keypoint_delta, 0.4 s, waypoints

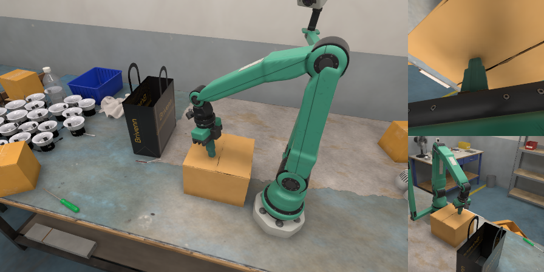R 43 536 567, 20 97 -11, 58 -3 82, 0. Camera 1472, 2 63 78, 100 -3 0

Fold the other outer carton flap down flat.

R500502500500500499500500499
